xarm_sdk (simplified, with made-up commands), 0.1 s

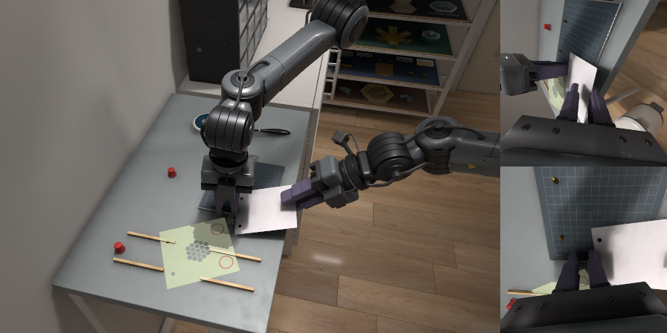R 386 -86 19, 7 -3 -100, -93 37 -7, 20. L 265 -38 42, 72 -29 -62, -58 23 -78, 20. Base. Camera 498 385 641, -23 -65 -72, -94 33 0
right.set_servo_cartesian([386.0, -85.8, 19.4, -175.9, 0.0, -112.0])
right.set_gripper_position(177)
left.set_servo_cartesian([264.7, -38.0, 42.2, -128.6, -0.2, -111.8])
left.set_gripper_position(181)
base.move(0.0, 0.0, 0.0)

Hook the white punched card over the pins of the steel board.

right.set_servo_cartesian([385.9, -86.1, 18.4, -175.9, 0.0, -112.0])
left.set_servo_cartesian([269.6, -39.7, 55.0, -121.6, 0.1, -111.8])
